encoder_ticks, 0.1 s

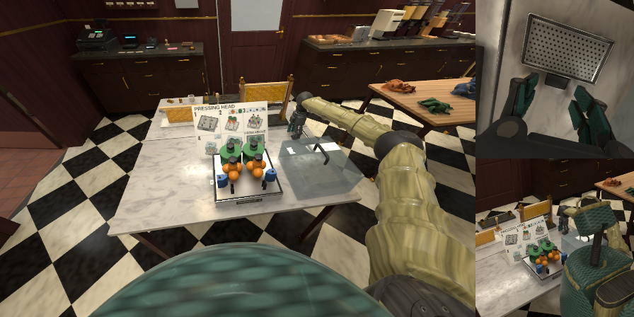R joints 82 45 91 63 87 82 102, 926 -455 46, 1 0 -100, -100 -10 -1, 66. Torso joints 626. Base. Camera 130 -8 694, 68 -7 -73, -10 -100 0
2978,2562,3085,2761,3037,2986,3210,66,626,0,0,2048

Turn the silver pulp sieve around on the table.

2963,2551,3085,2745,3036,2978,3205,66,625,0,0,2048
